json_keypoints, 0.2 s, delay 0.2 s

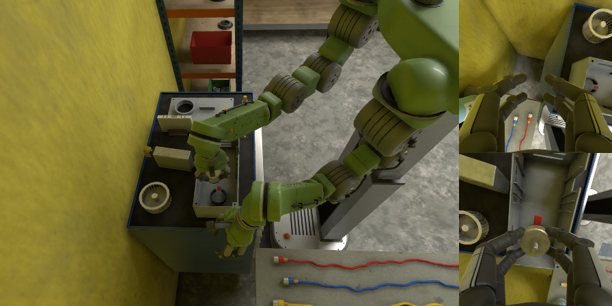R 511 184 159, 2 -15 -99, -98 -18 0, 31, tips 19 -23 146, 18 23 146, -18 22 146, -18 -24 146. L 462 411 184, 39 8 -92, 21 -98 0, 28, tips 18 22 147, 18 -22 147, -18 -22 147, -18 22 147. Base. Camera 412 613 926, 5 -55 -83, -100 -5 -3
{"right": {"points": [508.0, 202.2, 277.6, 535.9, 188.7, 158.9, 485.9, 179.8, 159.1], "thumb": [19.1, -23.4, 145.7], "index": [18.4, 23.4, 145.8], "middle": [-18.4, 22.5, 145.7], "ring": [-18.4, -23.5, 145.7]}, "left": {"points": [414.7, 401.1, 294.0, 466.9, 387.7, 184.1, 456.6, 434.6, 184.0], "thumb": [18.4, 22.0, 146.8], "index": [18.4, -22.0, 146.6], "middle": [-18.4, -22.0, 146.6], "ring": [-18.4, 22.0, 146.6]}, "base": [0.0, 0.0, 0.000]}

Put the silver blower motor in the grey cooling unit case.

{"right": {"points": [501.0, 222.3, 264.4, 522.0, 209.1, 145.7, 486.8, 203.0, 145.5], "thumb": [17.7, -6.6, 139.6], "index": [19.4, -1.7, 135.8], "middle": [-17.4, -0.5, 136.7], "ring": [-17.4, 0.4, 136.6]}, "left": {"points": [414.7, 400.5, 294.2, 466.8, 387.0, 184.3, 456.6, 434.0, 184.2], "thumb": [18.4, 21.6, 146.7], "index": [18.4, -22.2, 146.9], "middle": [-18.4, -22.2, 146.9], "ring": [-18.4, 22.2, 146.9]}, "base": [0.1, 0.1, 0.000]}
